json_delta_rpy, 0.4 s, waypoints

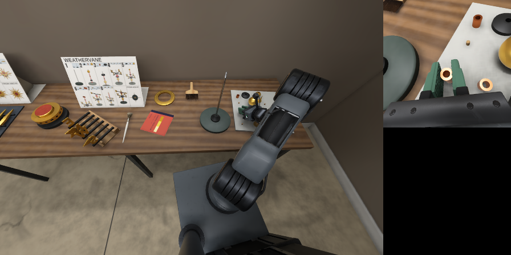R 480 -274 48, 81 26 -53, 31 -95 0, 18. Base. Camera 8 151 717, 52 -12 -84, -22 -98 0

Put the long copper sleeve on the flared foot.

{"arm": {"position": {"x": -4.5, "y": 43.7, "z": 151.9}, "rotation": {"roll": 2.9, "pitch": -3.6, "yaw": 9.9}, "grip": 0.00}}
